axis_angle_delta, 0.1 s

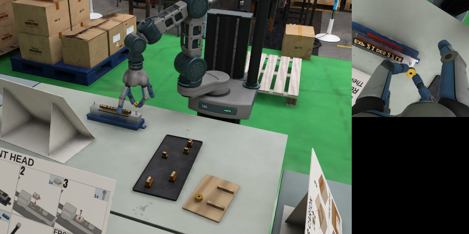R 391 -266 969, 0 0 -100, 37 93 0, 19, tips 0 -18 156, 97 0 156, 0 20 157, -98 0 156. Base. Camera 1657 306 1703, -83 -26 -50, -32 95 4

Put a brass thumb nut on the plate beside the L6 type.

position: -0.2 -0.2 0.0; rotation: -0.97 0.18 0.15 0.3; gripper: 0.4; thumb: 0.0 1.2 -0.6; index: 0.0 0.0 0.0; middle: 0.0 -2.1 -1.1; ring: 0.0 0.0 0.0
base: 0.0 0.0 0.0
